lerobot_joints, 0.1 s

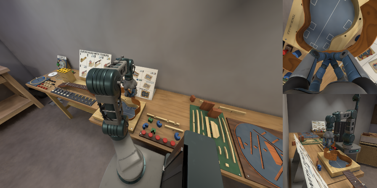R joints 41 36 -3 113 4 70 21, 243 -404 164, -2 1 -100, -20 -98 0, 1, tips 0 -10 156, 10 0 156, 0 10 157, -10 0 156. Torso joints 577. Base. Head -69 43. Camera -31 85 694, 26 -68 -68, -94 -35 0
{"j1.pos": 40.7, "j2.pos": 36.1, "j3.pos": -2.9, "j4.pos": 113.4, "j5.pos": 3.9, "j6.pos": 70.0, "j7.pos": 21.2, "grip.pos": 1, "thumb_x.pos": 0.0, "thumb_y.pos": -10.4, "thumb_z.pos": 155.9, "index_x.pos": 10.4, "index_y.pos": 0.0, "index_z.pos": 156.3, "middle_x.pos": 0.0, "middle_y.pos": 9.7, "middle_z.pos": 157.2, "ring_x.pos": -9.7, "ring_y.pos": 0.0, "ring_z.pos": 156.3, "t1.pos": 576.5, "forward.pos": 0.0, "left.pos": 0.0, "turn_left.pos": 0.0, "pan.pos": -69.3, "tilt.pos": 43.1}

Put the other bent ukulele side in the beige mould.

{"j1.pos": 39.6, "j2.pos": 30.0, "j3.pos": 2.0, "j4.pos": 110.8, "j5.pos": 3.7, "j6.pos": 67.5, "j7.pos": 9.7, "grip.pos": 0, "thumb_x.pos": 0.0, "thumb_y.pos": 15.6, "thumb_z.pos": 137.9, "index_x.pos": -29.3, "index_y.pos": 0.0, "index_z.pos": 121.8, "middle_x.pos": 0.0, "middle_y.pos": -31.8, "middle_z.pos": 120.5, "ring_x.pos": 28.7, "ring_y.pos": 0.0, "ring_z.pos": 122.7, "t1.pos": 576.5, "forward.pos": 0.1, "left.pos": 0.0, "turn_left.pos": 0.0, "pan.pos": -69.2, "tilt.pos": 43.1}
